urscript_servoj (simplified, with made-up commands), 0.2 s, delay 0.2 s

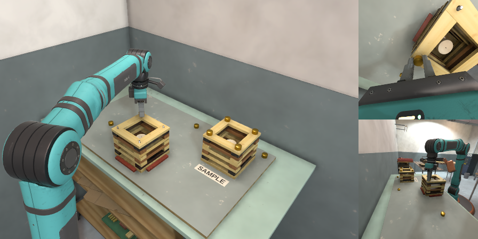R joints -33 5 92 0 83 -110, 600 356 164, 0 0 -100, -59 -81 0, 23. Base. Camera 43 -439 789, 58 59 -57, 73 -69 2
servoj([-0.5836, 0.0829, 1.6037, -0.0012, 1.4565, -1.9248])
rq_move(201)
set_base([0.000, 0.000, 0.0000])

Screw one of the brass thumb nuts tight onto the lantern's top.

servoj([-0.5844, 0.0825, 1.6070, -0.0009, 1.4530, -0.9621])
rq_move(255)
set_base([0.000, 0.000, 0.0002])
